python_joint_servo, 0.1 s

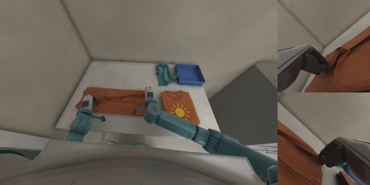R joints 29 17 -71 102 -36 -74 78, 472 -26 870, 50 1 -87, 87 1 50, 0, tips 14 46 122, 23 51 124, 4 54 125. L joints -26 13 -2 128 -34 -42 48, 384 314 876, 47 17 -87, -81 -30 -50, 0, tips 13 -46 122, 21 -51 124, 3 -53 124. Torso joints 359. Base. Head 5 56. Camera 122 6 1403, 56 4 -83, 8 -100 0
right.servo_j([0.507, 0.298, -1.232, 1.785, -0.635, -1.288, 1.369])
right.gripper.move(0.000)
right.move_thumb(0.014, 0.046, 0.122)
right.move_index(0.023, 0.051, 0.124)
right.move_middle(0.004, 0.054, 0.125)
left.servo_j([-0.448, 0.223, -0.042, 2.237, -0.592, -0.724, 0.844])
left.gripper.move(0.000)
left.move_thumb(0.013, -0.046, 0.122)
left.move_index(0.021, -0.051, 0.124)
left.move_middle(0.003, -0.053, 0.124)
torso.move(0.359)
base.move(0.000, 0.000, 0.000)
head.move(0.080, 0.980)

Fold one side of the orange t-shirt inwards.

right.servo_j([0.501, 0.300, -1.234, 1.798, -0.639, -1.296, 1.366])
right.move_thumb(0.016, 0.050, 0.120)
right.move_index(0.021, 0.047, 0.122)
right.move_middle(0.004, 0.053, 0.123)
left.servo_j([-0.457, 0.222, -0.040, 2.246, -0.594, -0.724, 0.844])
left.move_thumb(0.016, -0.050, 0.119)
left.move_index(0.021, -0.047, 0.122)
left.move_middle(0.004, -0.053, 0.123)
head.move(0.079, 0.980)
